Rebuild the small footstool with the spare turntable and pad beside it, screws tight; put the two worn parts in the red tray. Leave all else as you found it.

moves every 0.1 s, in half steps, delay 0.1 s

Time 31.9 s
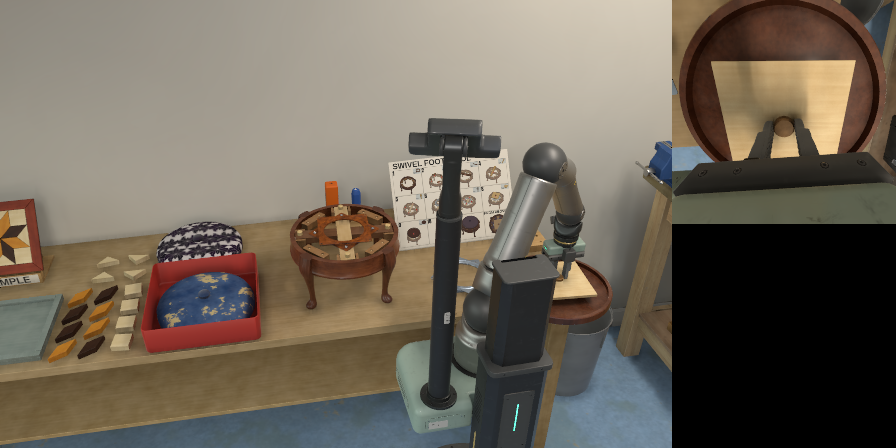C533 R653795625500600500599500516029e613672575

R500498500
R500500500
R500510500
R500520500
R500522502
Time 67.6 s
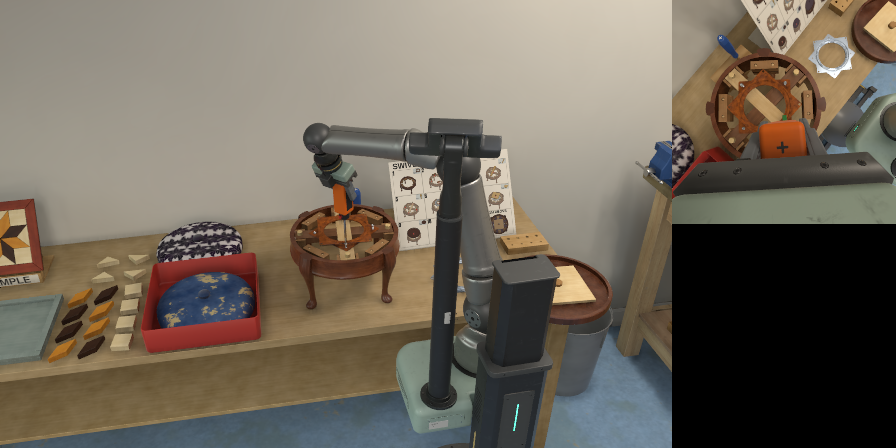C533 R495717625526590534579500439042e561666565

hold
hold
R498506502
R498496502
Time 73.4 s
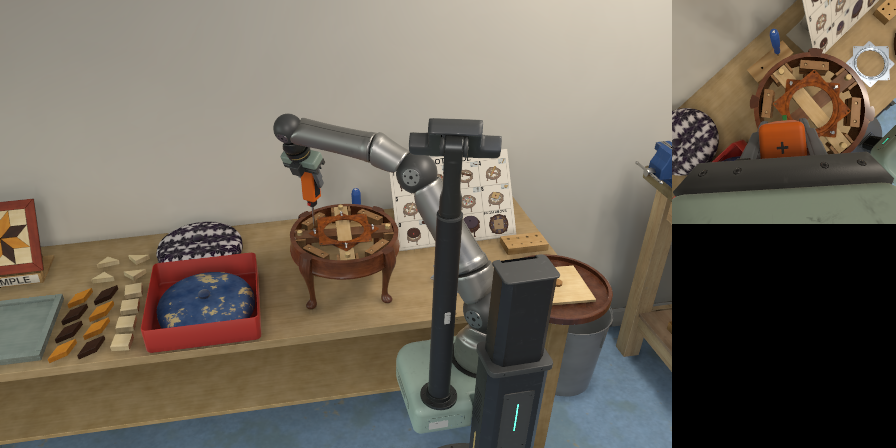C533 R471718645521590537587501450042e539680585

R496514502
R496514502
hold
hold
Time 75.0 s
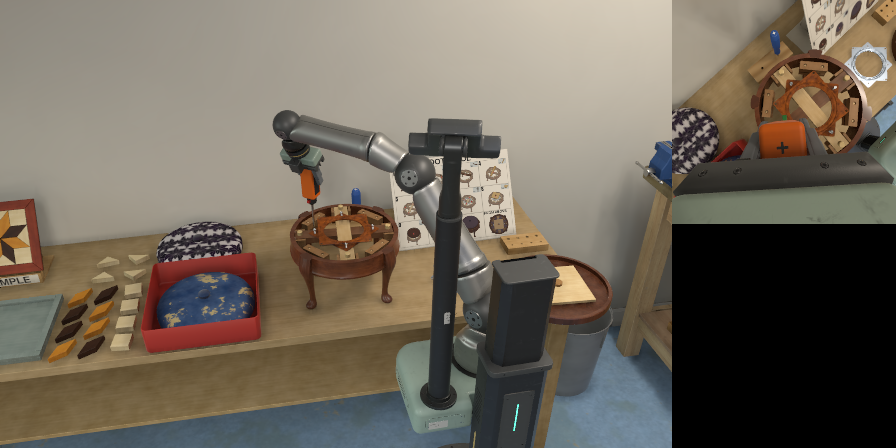C533 R471715645521591537587500451042e538681585

hold
R499484486500498500500
R496472470500496500500
R493470440500494500500
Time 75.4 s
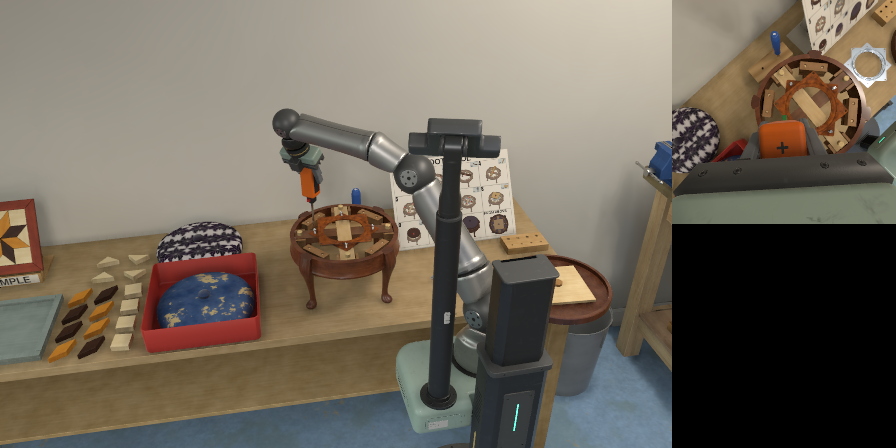C533 R471714645521591537587500451042e538681585

R492480418500494500500
R492492402500492500500
R494506400500492500500
R496524402500492500500
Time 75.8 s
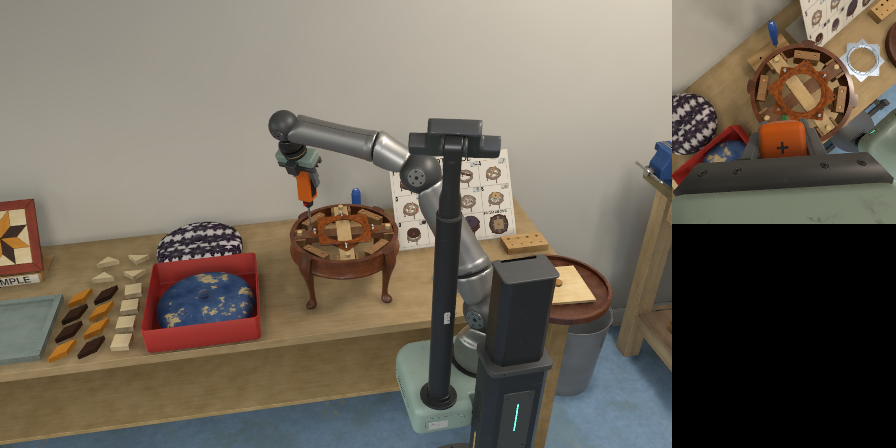C533 R469710628519591538590500456042e542676577

R499540406498494500500
R506556419498494500500e528482474
R511568431500492500500e529484480
R516578443500492500500e525486480
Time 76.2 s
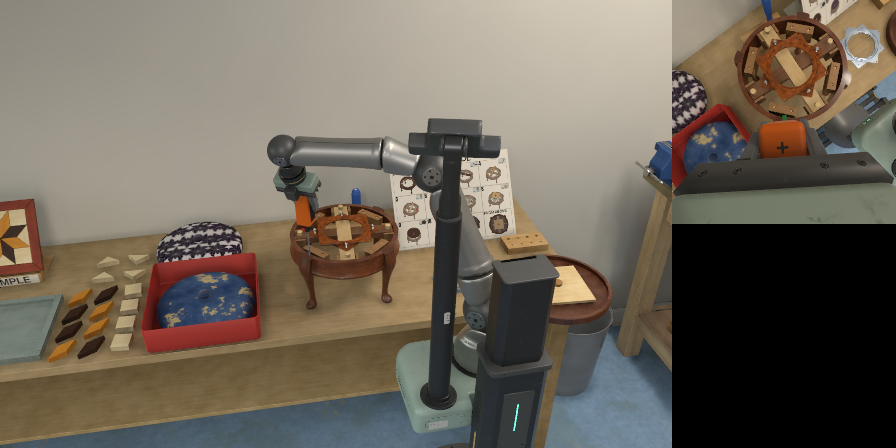C533 R469718608517591539592500461042e548671569

R516586453498494500500
R519590466498492500500
R522586478500492500500
R524568496500494500500
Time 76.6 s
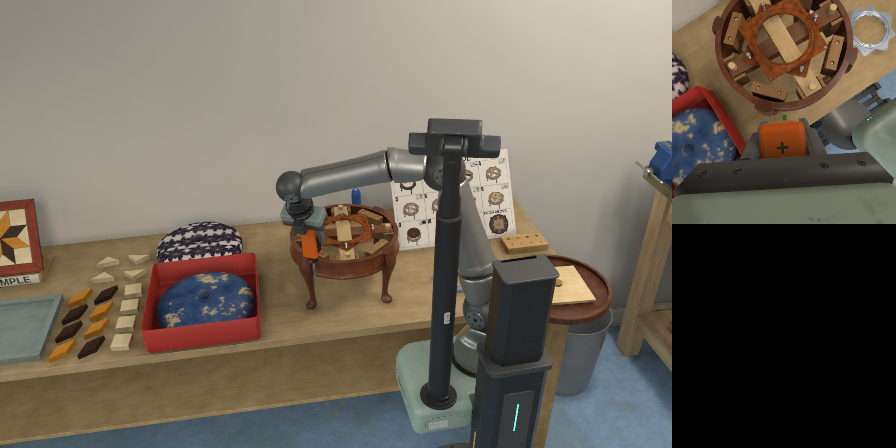C533 R473737598514591540594500466042e553668565

R521546514498494500500
R516522523
R510504521
R505498518
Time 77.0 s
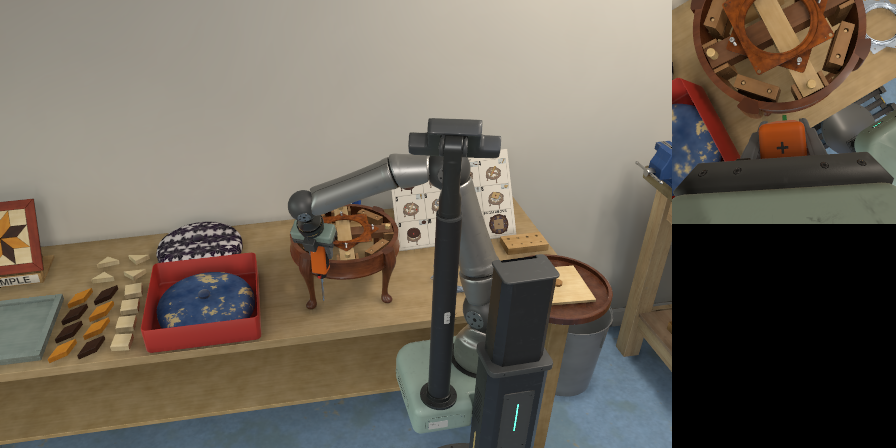C533 R477749600513591540595500470042e555667564

R505498516
R503498510
hold
hold
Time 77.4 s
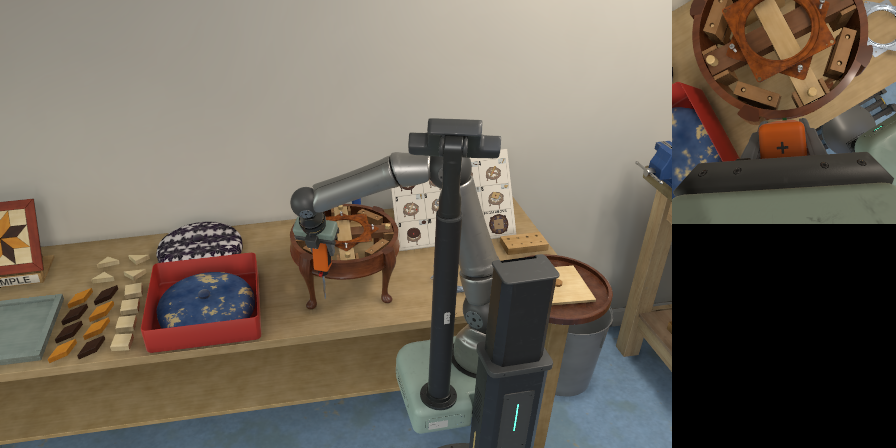C533 R478749603512591539595500470042e556667565

hold
R495492484
R486482473500498500500
R478454476500496500500
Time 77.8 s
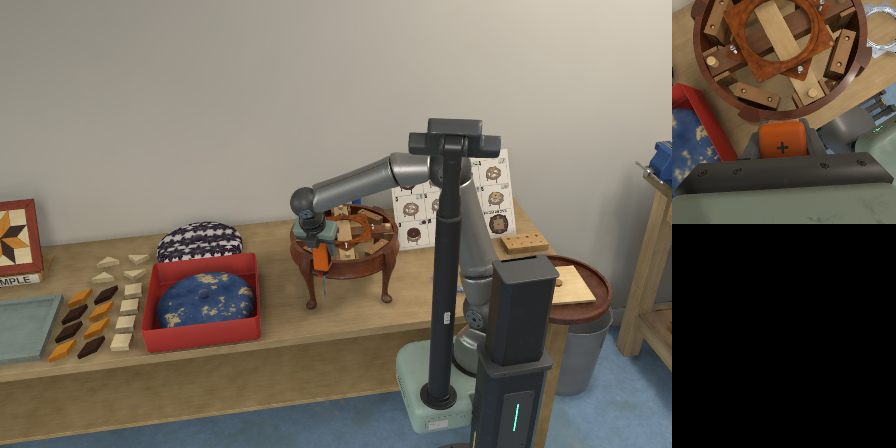C533 R478748602513591540595500470042e555667565

R475428490500494500500
R475408508500492500500
R476400526500492500500
R479402542500492500500
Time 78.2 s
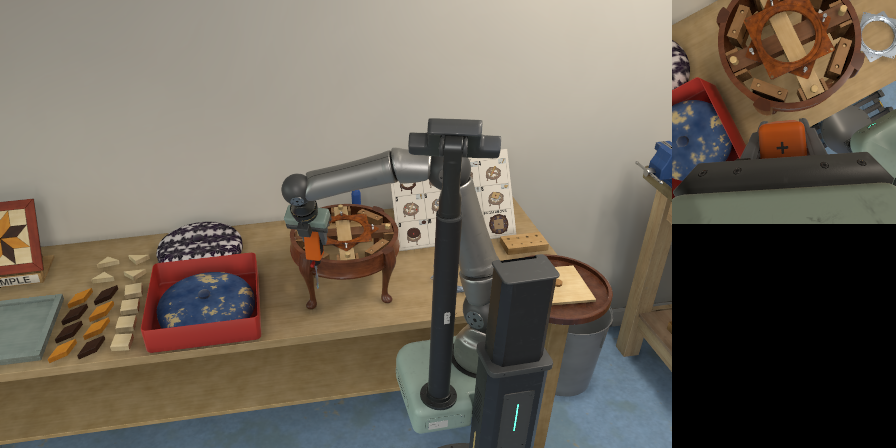C533 R473734599511591540597500474042e555667564

R484408553500492500500
R491424571502492500500
R497440587502492500500
R504458598500492500500
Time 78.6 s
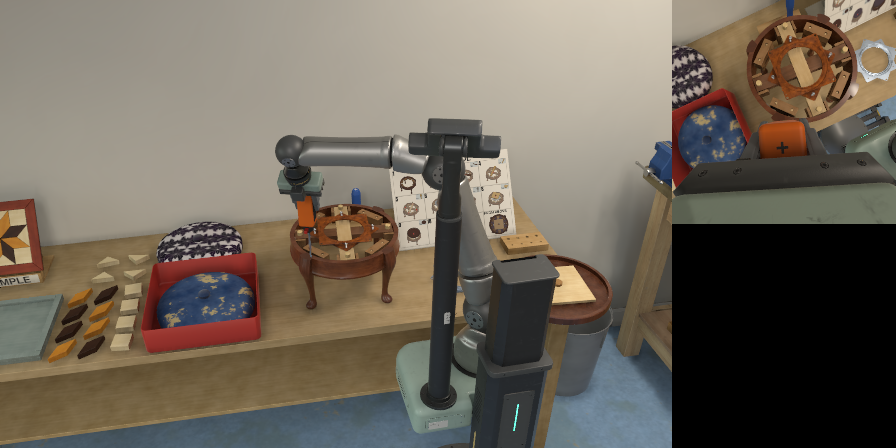C533 R469714611509591541598500480042e552669568

R510472604500492500500
R514484607502492502500
R514490607502492502500
R516494607500492500500
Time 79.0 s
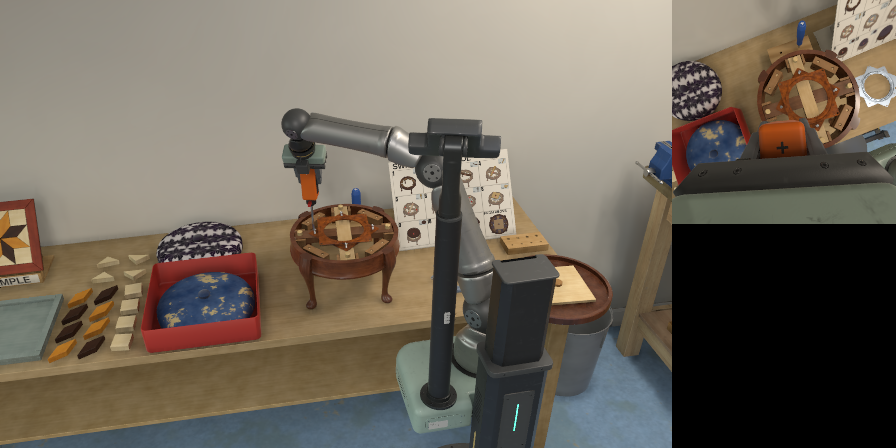C533 R471708633506591541599500486042e550672576

R516498607500492500500
R516500607502492500500
R516502607502494500500e485538561
R516506605500494500500
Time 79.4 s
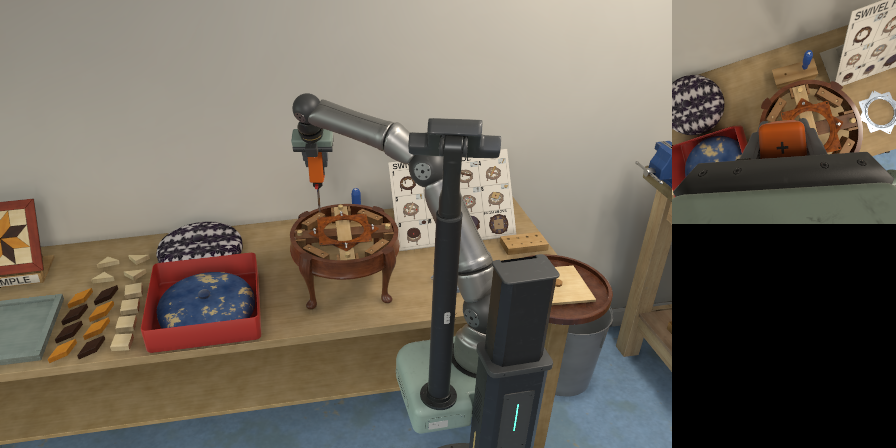C533 R475707657503591542600500492042e547678587

R518512607500492500500
R518522603502492500500
R518536597502492500500
R515554587500492500500
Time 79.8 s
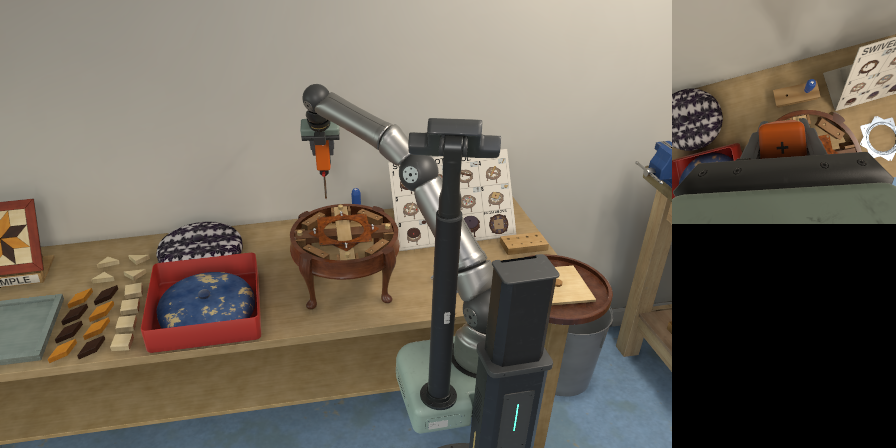C533 R478710681501591542600500498042e542689601

R512570577500492500500
R507582566500492500500
R502588558502492502500
R500592550500492500500
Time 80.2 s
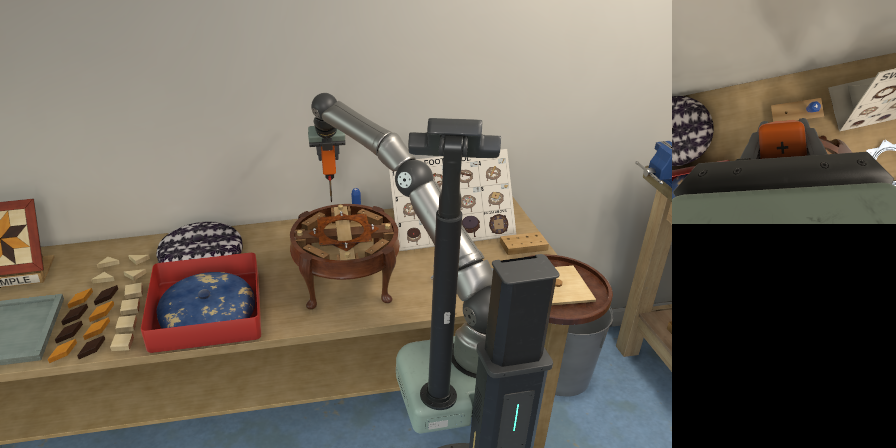C533 R481725698499591542600500504042e541699611

R499588538500494500500
R498572524500496500500
R501550510
R500524502500498500500
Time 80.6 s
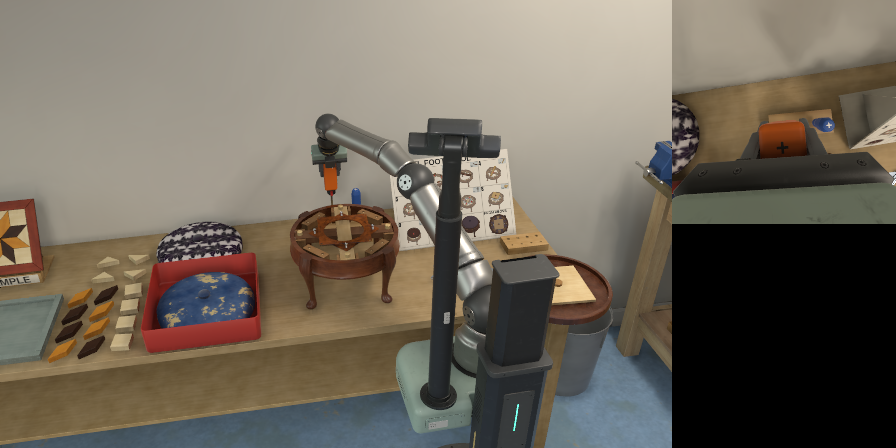C533 R481745707497591542600500509042e542704616

hold
hold
hold
hold
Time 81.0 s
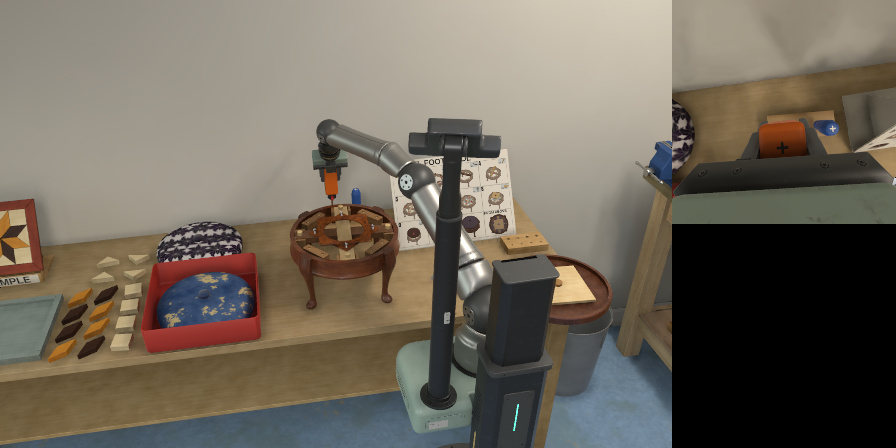C533 R481748708496591542600500510042e543704616

R500510498
R498524498
R500536500e512500505
R500542500
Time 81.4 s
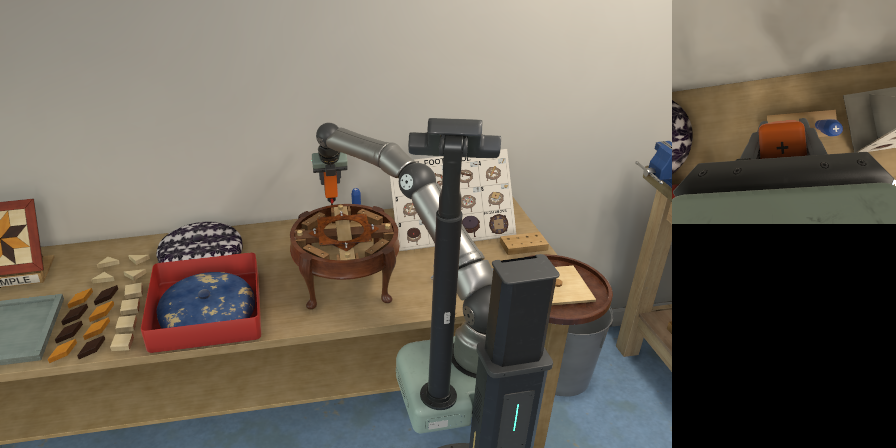C533 R481752708496591542600500510042e544703616

R502552498
R500556498
R500546498
R500530498
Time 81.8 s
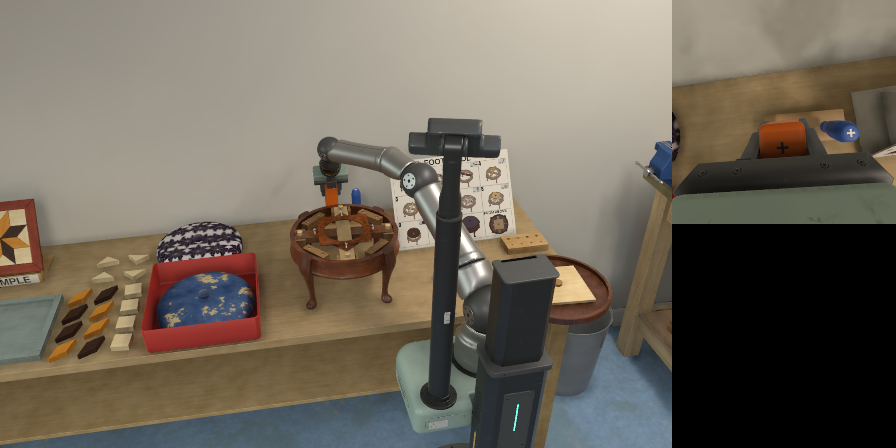C533 R481763708496591542600500510042e545704618

hold
R500502498
hold
hold
R500500498500500502524
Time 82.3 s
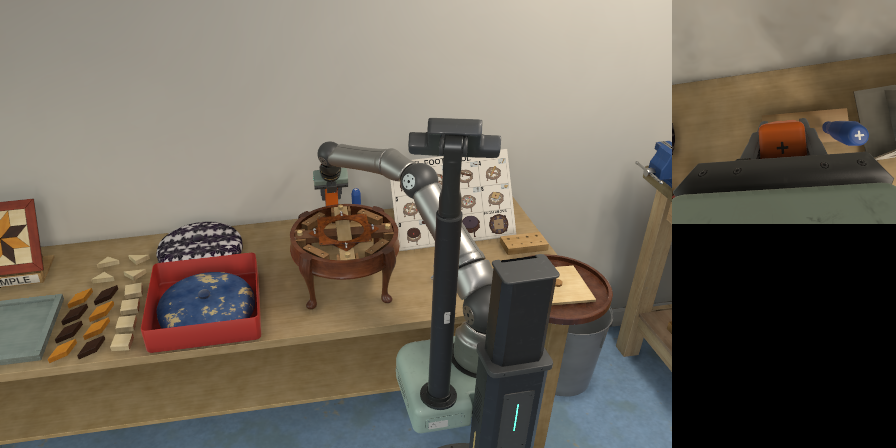C533 R481766708496591542600500510042e545704618

hold
hold
hold
R502490496
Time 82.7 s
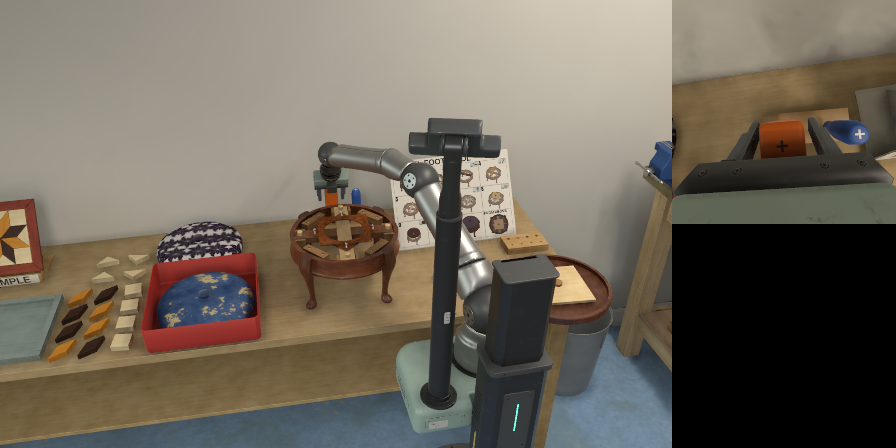C533 R481766708496590542600500510066e546704618

R503474488
R502452478
R504434470
R507430459496500498500
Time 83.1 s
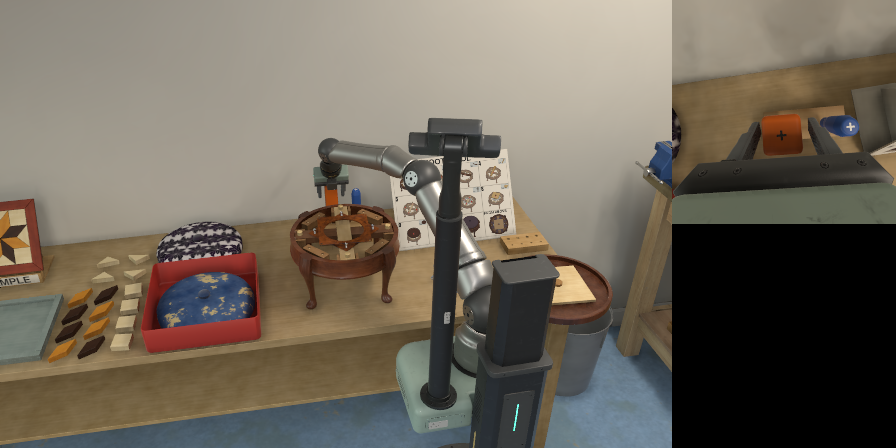C533 R481760705496591542600500510066e547700616

R516438449492498497500
R529452438486498497460
R542466423482498497460e550450468
R549480412480498498463
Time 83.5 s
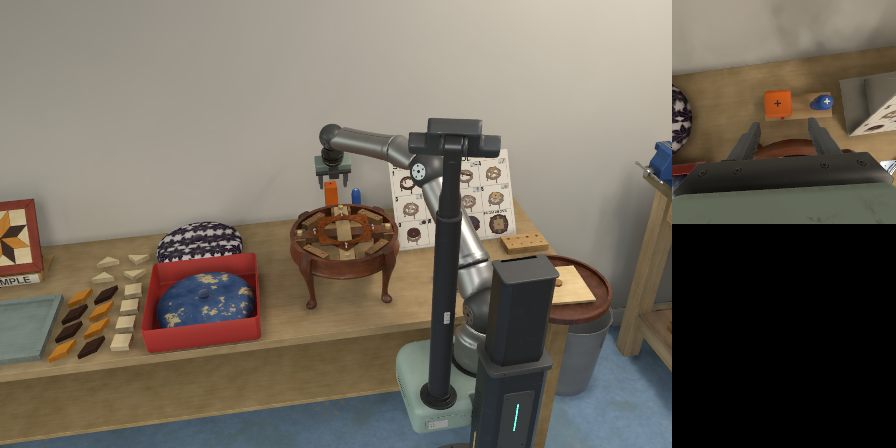C533 R485747694496593537599500511058e551691609

R553490410480498498500
R553496410482496497500
R555500409482496497500
R557504409480498498500
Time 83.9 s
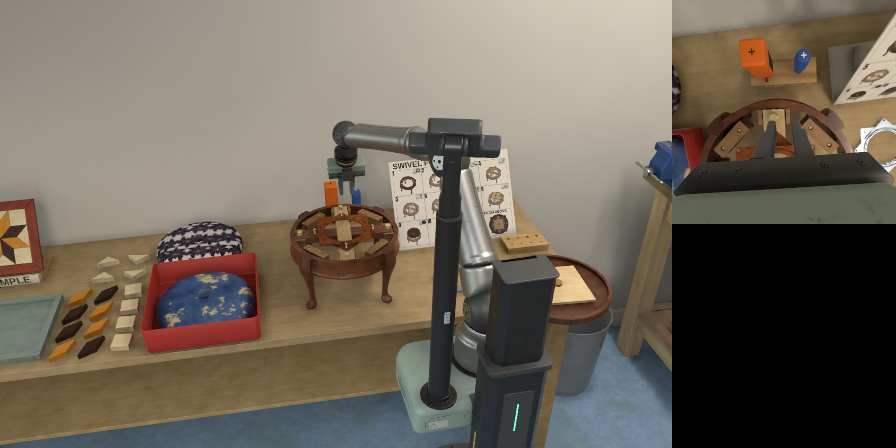C533 R496744674497597524599499513021e563679599

R555508411478498498500
R554516416478498498500
R550526420478496498500
R537534437482496497500
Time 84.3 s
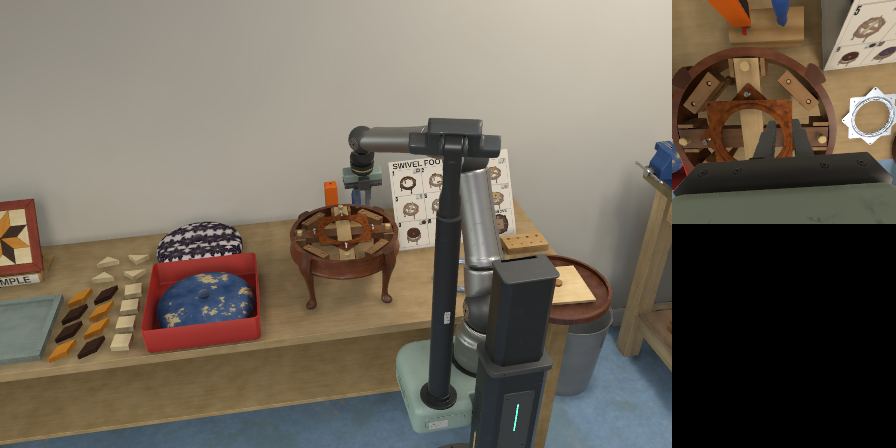C533 R508746655499600510599500515021e571671586

R521538464488500497500
R509530485494500498500
R504514496
hold
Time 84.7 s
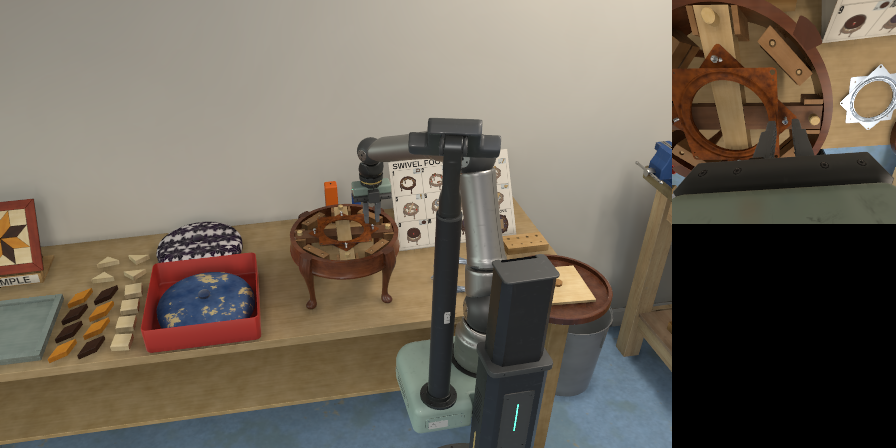C533 R513753646500600501599500516021e573669583

hold
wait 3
R500500502
hold
hold
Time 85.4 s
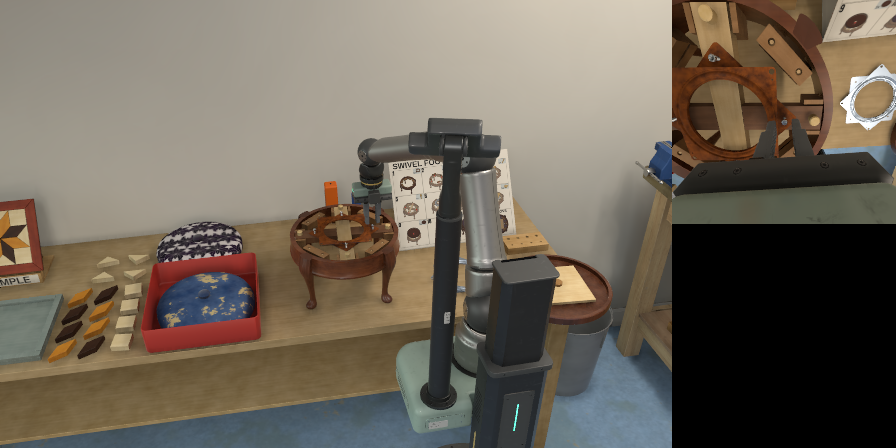C533 R514753646500600500599500516021e574669583

hold
R500508500
R500514500
R500518500
R500516498
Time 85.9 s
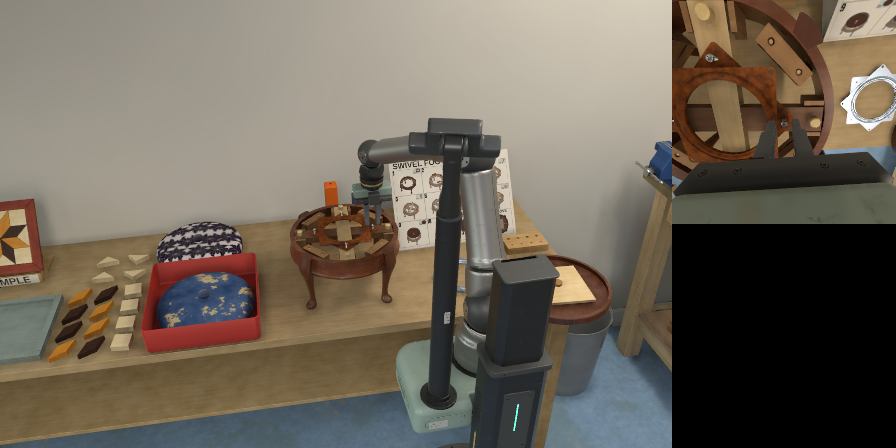C533 R514755646500600500599500516021e573669584

hold
R500502500
R500500500500500500479
hold
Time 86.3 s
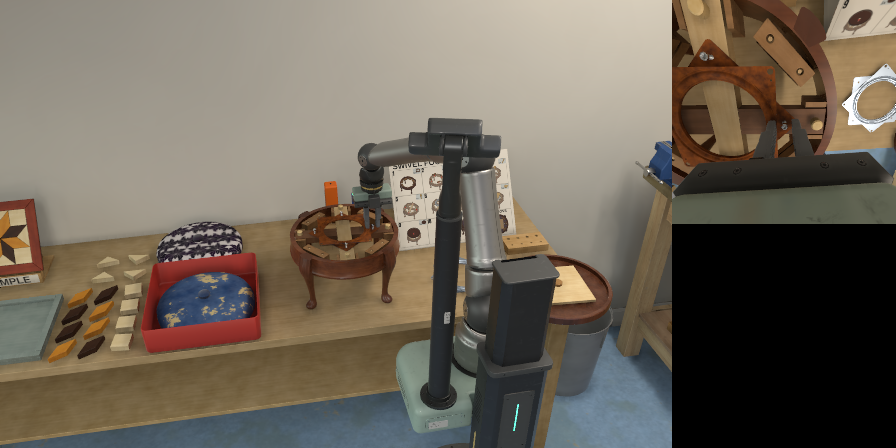C533 R514757646500600500599500516021e573670584

R500500500
hold
hold
R500500500
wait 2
R500498500
R500496500
R500496500
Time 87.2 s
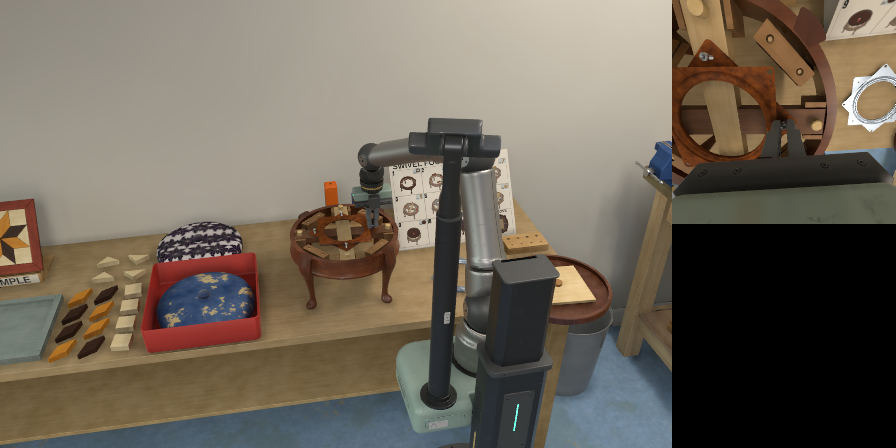C533 R514757646500600500599500516008e573670584

R500496500
R500494500
R500490500
R502476500
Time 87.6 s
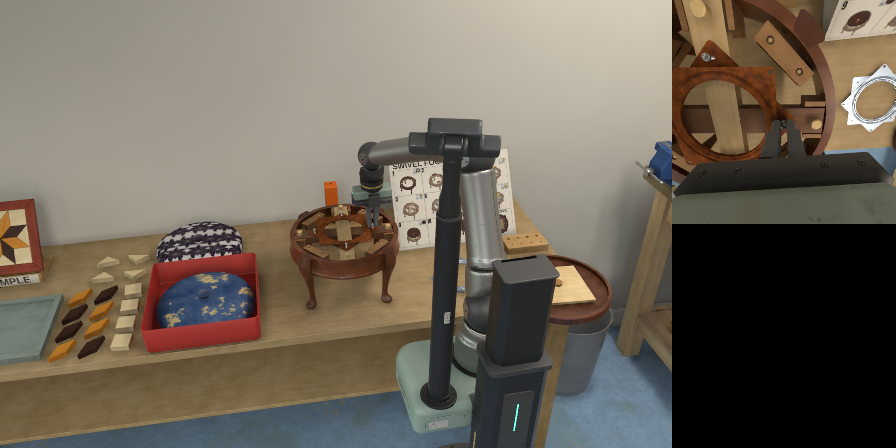C533 R514756646500600500599500516008e573670584

R508462503
R537458511e519492483
R568464519
R590484525
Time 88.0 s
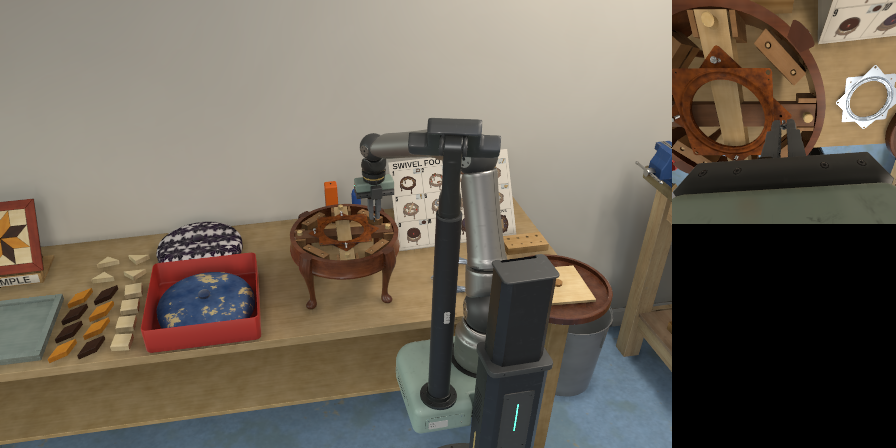C533 R517749647500600501599500516008e575668581

R600506526
R605522530
R602528528498502500500
R600534528
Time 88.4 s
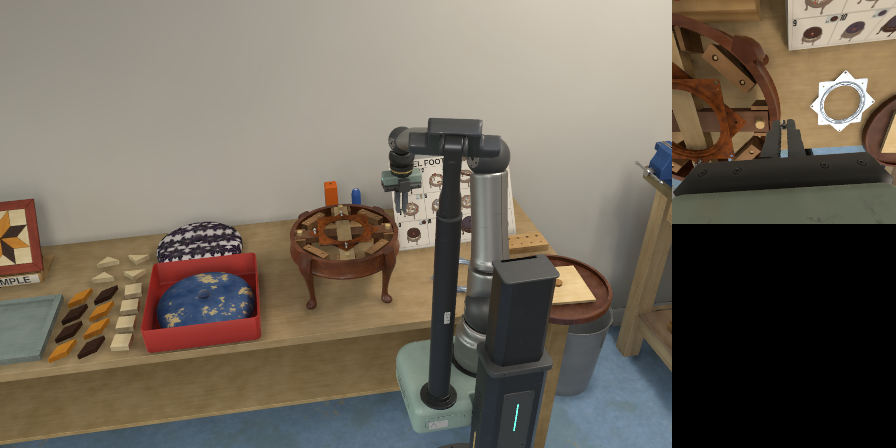C533 R538749653500600500599500516008e580666576

R600536528
R600538528
R600540528
R600538528
